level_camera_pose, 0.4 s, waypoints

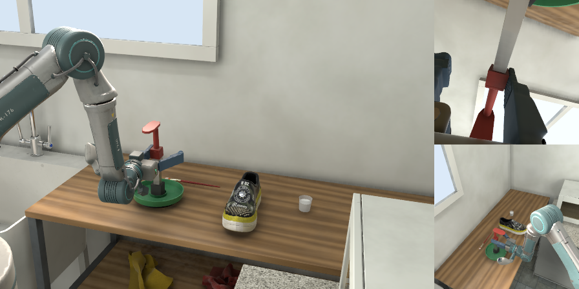R -185 529 1300, 26 -6 96, -97 0 26, 90. Base. Camera 692, 1 36 93, 100 -3 0
R454632575526494596403500526090 B500500500

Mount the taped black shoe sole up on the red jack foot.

R451633562525494597403501526090
